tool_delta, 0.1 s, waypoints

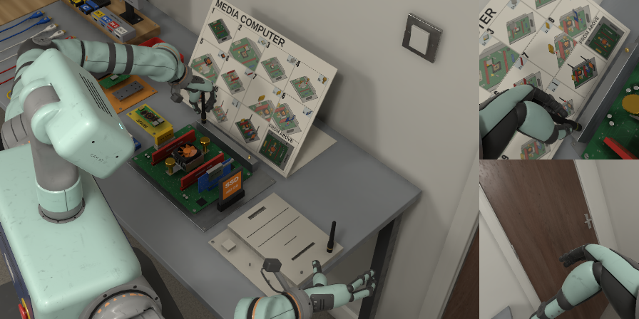R 194 1049 740, 34 34 87, 94 -11 -33, 81, tips 13 -10 103, 18 89 104, 3 90 105. L -82 1222 1357, -1 100 0, -88 -1 -48, 11, tips 13 -29 104, 18 -52 105, 3 -52 105. Base. Camera 1306, 1 72 69, 100 -1 0

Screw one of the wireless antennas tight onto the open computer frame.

R500499500500500500500 L500499500501501453501t500501500i500501500m500501500 B500500500
